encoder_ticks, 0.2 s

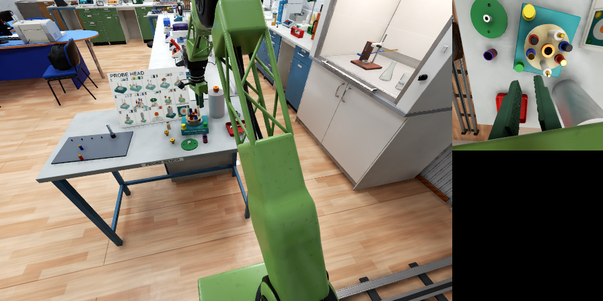R joints -7 38 90 0 52 -103, 910 110 158, 0 0 -100, 94 35 0, 21. Torso joints 633. Base. Camera 20 176 679, 71 -16 -69, -22 -97 0
1964,2484,3067,2048,2639,875,21,633,0,0,2048

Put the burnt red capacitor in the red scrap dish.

1937,2492,3050,2048,2649,862,21,633,0,0,2048
